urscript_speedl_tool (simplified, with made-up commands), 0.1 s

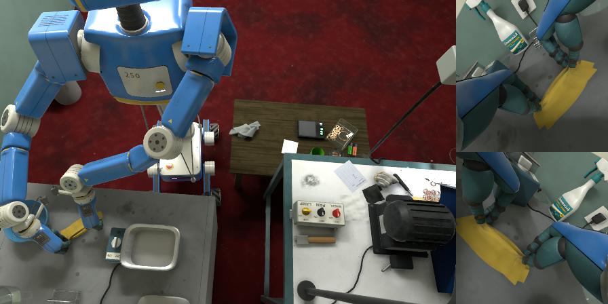R -557 1114 107, 6 100 3, 66 -2 -75, 0, tips 15 36 125, 21 49 125, 4 49 126. L -462 1114 179, -5 100 -3, -35 1 94, 0, tips 15 -38 126, 21 -51 126, 4 -49 126. Base. Camera 1981, 2 92 39, 100 -2 0

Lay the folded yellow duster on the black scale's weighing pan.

right: speedl(in_tool([0.000, 0.000, 0.000, 0.00, 0.00, 0.00]), a=5)
right: rq_move(255)
right: set_thumb([0.011, 0.052, -0.019])
right: set_index([0.001, -0.036, -0.017])
right: set_middle([0.000, -0.010, -0.010])
left: speedl(in_tool([0.000, 0.000, 0.000, 0.00, 0.00, 0.00]), a=5)
left: rq_move(255)
left: set_thumb([0.000, 0.000, 0.000])
left: set_index([0.000, 0.000, 0.000])
left: set_middle([0.000, 0.000, 0.000])
set_base([0.000, 0.000, 0.00])
